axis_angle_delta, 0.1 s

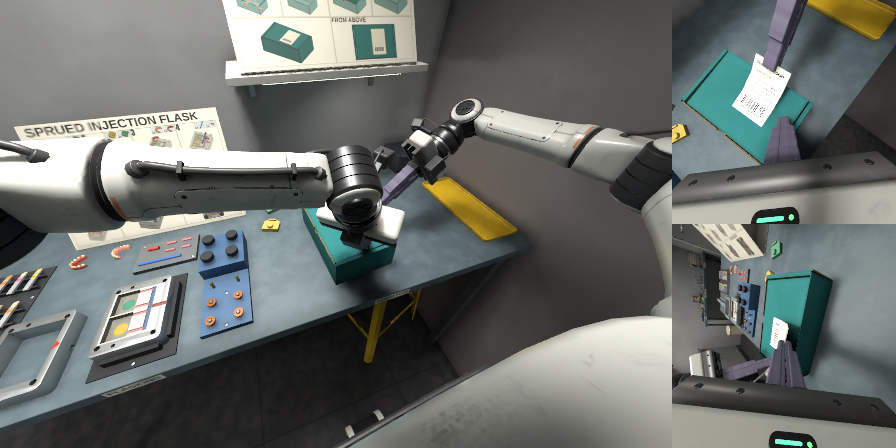R 497 -287 918, -3 76 -64, 3 -64 -77, 0. L 421 -214 890, 33 -34 -88, -72 -70 0, 0. Base. Head -22 44. Camera 145 -31 1256, 67 -27 -69, -38 -93 0

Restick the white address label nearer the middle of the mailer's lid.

right position: 0.0 1.2 2.2; rotation: 0.56 -0.07 0.82 0.1; gripper: 0.0
left position: 0.0 0.0 -0.5; rotation: 0.59 0.79 -0.16 0.3; gripper: 0.0
base: 0.0 0.0 0.0
